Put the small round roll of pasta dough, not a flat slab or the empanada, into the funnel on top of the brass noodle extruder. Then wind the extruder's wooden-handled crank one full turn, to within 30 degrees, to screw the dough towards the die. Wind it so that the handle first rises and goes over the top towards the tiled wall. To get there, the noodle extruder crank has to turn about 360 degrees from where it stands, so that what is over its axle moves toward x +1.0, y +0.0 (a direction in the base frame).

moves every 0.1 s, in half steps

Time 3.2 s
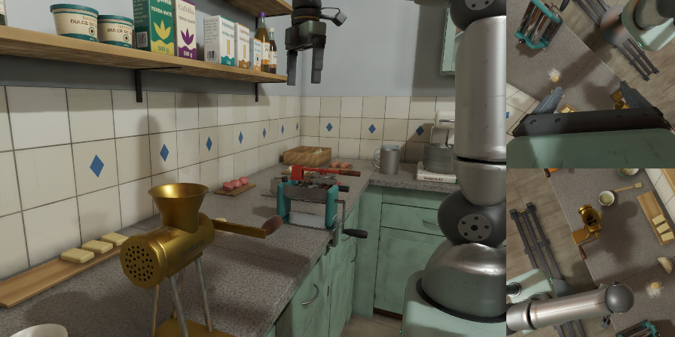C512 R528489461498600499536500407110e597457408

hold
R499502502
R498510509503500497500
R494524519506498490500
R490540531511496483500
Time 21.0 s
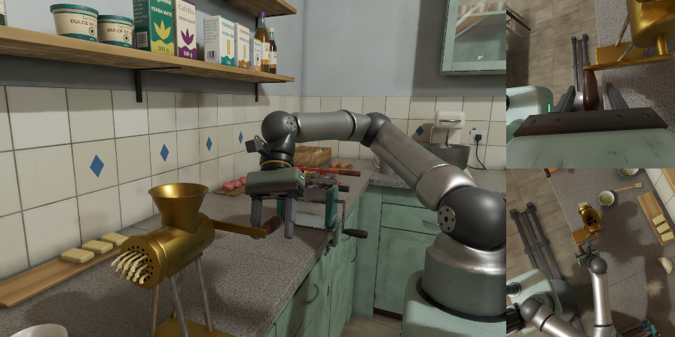C512 R508562401492583445412520543058e582519490

hold
R502498501500500500508
R502480513
R505458528500500500513
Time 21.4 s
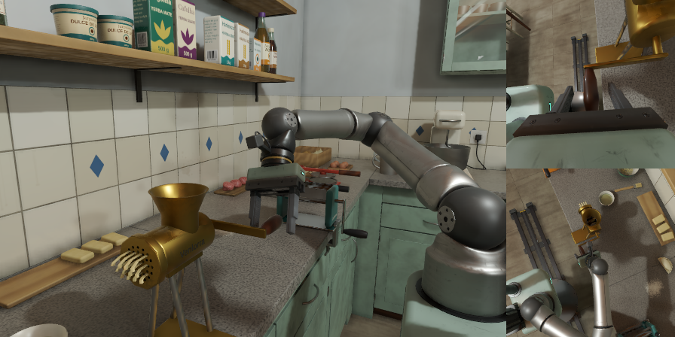C512 R508559403492583445412520543078e584518490

R512436542e530492502
R517422548500500500511e536490501
R519422545e533488499
R520430538501500498505e528486498
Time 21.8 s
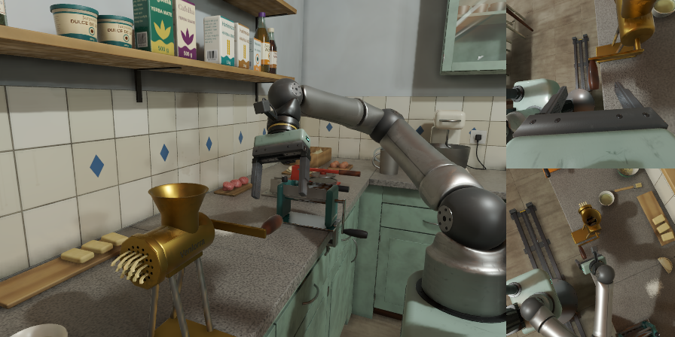C512 R512543413492583445412519543095e591516491

R515448529
R510466519
R505482510
hold
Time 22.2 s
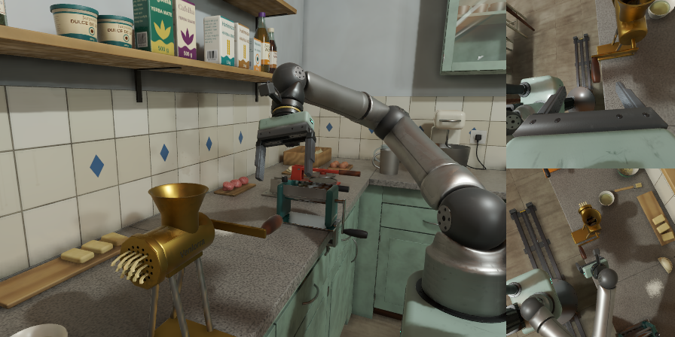C512 R514536416492583445412520543095e594514490

hold
hold
hold
hold
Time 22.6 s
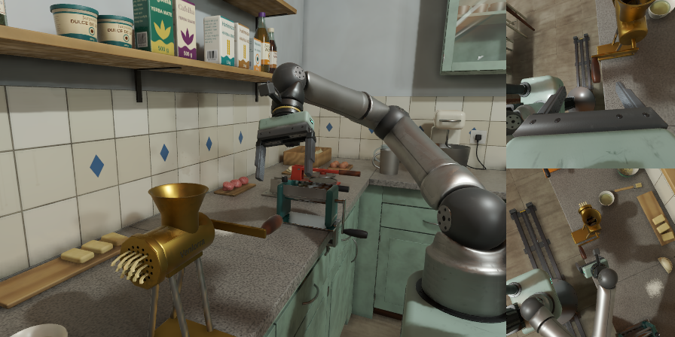C512 R514536416492583445412520543095e594514490

hold
hold
hold
hold
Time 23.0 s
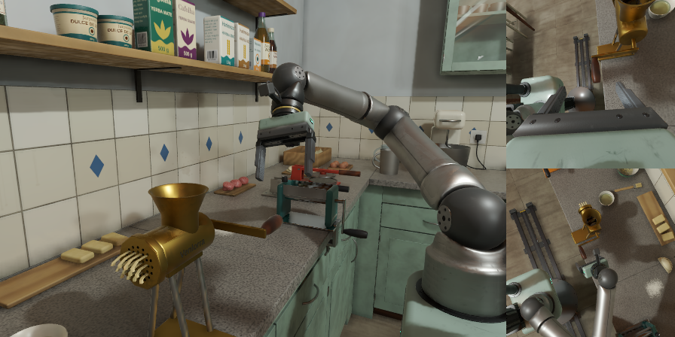C512 R514536416492583445412520543095e594514490

done
